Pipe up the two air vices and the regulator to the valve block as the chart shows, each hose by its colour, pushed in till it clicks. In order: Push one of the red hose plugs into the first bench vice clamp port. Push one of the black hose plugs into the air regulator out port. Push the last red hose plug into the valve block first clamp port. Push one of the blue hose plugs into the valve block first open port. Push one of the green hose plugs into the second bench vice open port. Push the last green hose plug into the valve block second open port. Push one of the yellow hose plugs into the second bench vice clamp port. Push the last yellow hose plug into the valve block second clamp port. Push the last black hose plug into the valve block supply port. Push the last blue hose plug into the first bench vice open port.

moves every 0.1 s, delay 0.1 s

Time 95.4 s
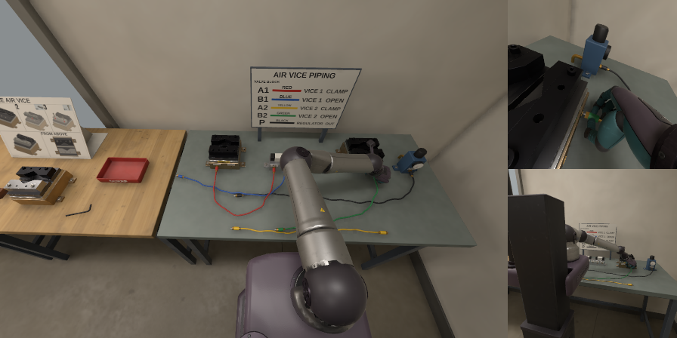C554 R645703385503594535600500491001t518535606i519557608m507545563r490543556l478542550e535627345 E502554

R497499511504510499500
R496499511505512499500
R498499511506506499500
R500500511506497499500t504525483i506476482
R502498511501490500500
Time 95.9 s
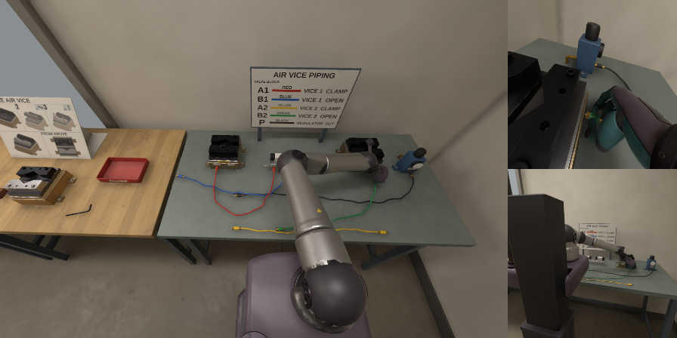C554 R645703387508592539598500479001t517535606i518557608m507545563r490543556l478542550e533629345 E502554

R503496511494488501500
R500495511490494502500
R498495508488502502500
R496496508494508501500
R496498507501510499500
